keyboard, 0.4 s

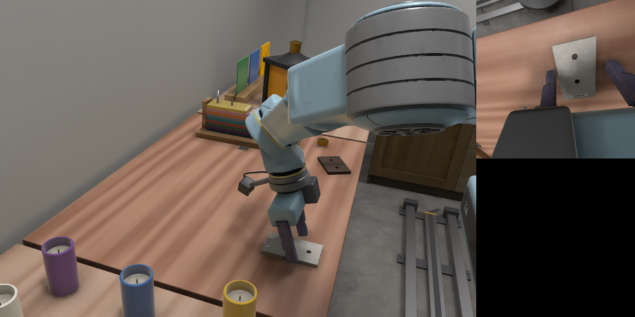R 131 434 612, 30 95 -11, -34 0 -94, 68. Base. Camera 459, 2 44 90, 100 -5 0

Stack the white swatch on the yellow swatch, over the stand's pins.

> f10 s3
